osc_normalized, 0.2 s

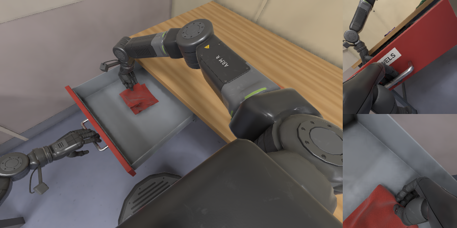R 602 -177 688, -46 -9 -88, 87 17 -47, 0, tips 17 44 122, 22 59 125, 5 56 125, -13 52 122, -27 54 109. L 425 93 672, 6 -42 -91, -13 90 -42, 56, tips 15 -11 124, 21 -82 126, 4 -82 125, -13 -83 122, -28 -85 109. Base. Head -34 54. Camera 111 -41 1282, 38 -33 -87, -56 -83 7

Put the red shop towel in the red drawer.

[0.026, 0.003, 0.000, 0.010, -0.048, 0.000, 0.95, -0.013, -0.132, 0.044, 0.000, 0.081, 0.025, -0.005, 0.060, 0.015, 0.000, 0.044, 0.000, -0.001, 0.037, 0.000, 0.000, 0.000, 0.000, 0.000, 0.000, 0.000, -0.17, 0.000, 0.000, 0.000, 0.000, 0.000, 0.000, 0.000, 0.000, 0.000, 0.000, 0.000, 0.000, 0.000, 0.000, 0.000, 0.000, 0.000, 0.000, 0.000, 0.000]
